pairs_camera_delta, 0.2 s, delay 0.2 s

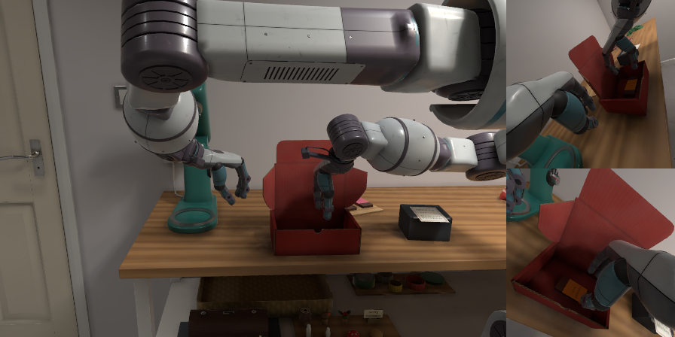R 198 109 1100, 1 97 26, -3 -26 97, 54, tips 21 20 153, 30 95 155, 6 95 155. L -48 75 1100, 24 86 44, -72 47 -51, 15, tips 21 -40 154, 30 -76 154, 6 -76 154. Base. Camera 506, -1 -97 -26

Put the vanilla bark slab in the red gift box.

R: position x=+79 y=-51 z=-27 rotation rx=+0.1 ry=-12.1 rz=-3.3 grip=-1 thumb thumb_x=+0 thumb_y=+0 thumb_z=+0 index index_x=+0 index_y=+0 index_z=+0 middle middle_x=+0 middle_y=+0 middle_z=+0 | L: position x=+0 y=+0 z=+0 rotation rx=-0.1 ry=+0.0 rz=+0.1 grip=+1 thumb thumb_x=+0 thumb_y=+1 thumb_z=-1 index index_x=+0 index_y=-1 index_z=+1 middle middle_x=+0 middle_y=+0 middle_z=+0 | base forward=+0 left=+0 turn_left=+0.0
